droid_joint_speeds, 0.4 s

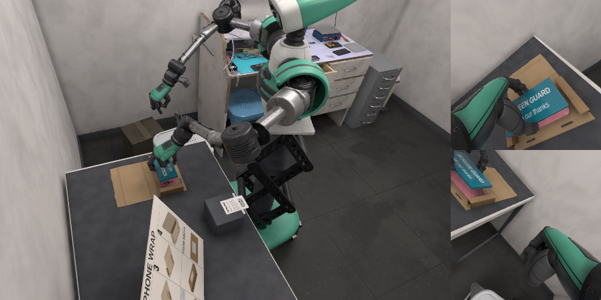R joints 90 44 -114 95 69 -30 25, 528 -112 92, 0 0 -100, 78 62 0, 0, tips 21 44 80, 17 47 124, 6 43 75, -10 41 66, -22 38 59. L joints 85 51 -114 110 34 -67 104, 479 205 67, 0 -2 -100, -92 -39 1, 68, tips 15 -6 125, 24 -88 125, 6 -90 125, -10 -42 56, -22 -42 51. Torso joints 347. Base. Camera 336 1066 995, -8 -72 -69, -100 3 9

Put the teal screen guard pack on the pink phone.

[0.00, 0.00, 0.00, 0.00, 0.00, 0.00, 0.00, 1.00, 0.000, 0.000, 0.000, 0.000, 0.000, 0.000, 0.000, 0.000, 0.000, 0.000, 0.000, 0.000, 0.000, 0.000, 0.000, -0.14, -0.04, -0.02, -0.11, -0.13, 0.09, 0.06, 0.45, 0.000, 0.000, 0.000, 0.000, 0.000, 0.000, 0.000, 0.000, 0.000, 0.000, 0.000, 0.000, 0.000, 0.000, 0.000, 0.000, 0.000, 0.000, 0.000]
